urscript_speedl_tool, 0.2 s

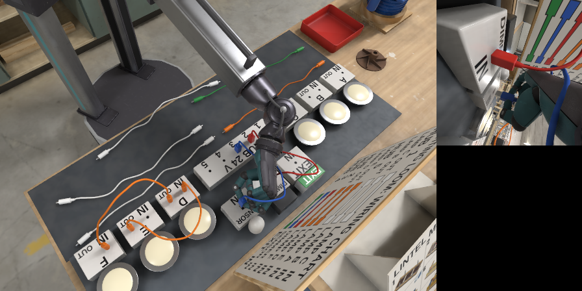R 56 693 232, -78 42 -46, 51 -1 -86, 0, tips 18 34 104, 19 60 104, 7 32 70, -7 29 66, -17 30 61. Base. Camera 769, 1 87 49, 100 -1 0

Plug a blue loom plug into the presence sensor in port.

speedl(in_tool([0.000, 0.000, 0.000, 0.00, 0.00, 0.00]), a=5)
rq_move(254)
set_thumb([0.000, 0.000, 0.000])
set_index([0.000, 0.000, 0.000])
set_middle([0.000, 0.000, 0.000])
set_ring([0.000, 0.000, 0.000])
set_little([0.000, 0.000, 0.000])
set_base([0.000, 0.000, 0.00])
